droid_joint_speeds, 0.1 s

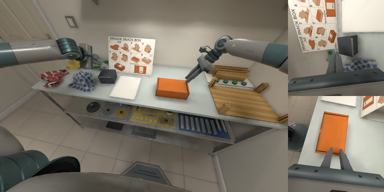R joints 100 37 -107 73 -57 69 -62, 724 -197 967, -1 42 -91, 100 2 0, 27. L joints 118 69 -119 117 -127 58 -21, 691 434 1047, 74 9 -67, -66 -9 -74, 0. Torso joints 673. Base. Head 10 48. Camera 133 14 1396, 66 12 -75, 17 -98 0

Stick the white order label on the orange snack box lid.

[0.00, 0.00, 0.00, 0.00, 0.00, 0.00, 0.00, 0.79, 0.01, 0.00, -0.01, 0.00, 0.00, 0.00, 0.00, 1.00, 0.000, 0.000, 0.000, 0.00, 0.00, 0.00]
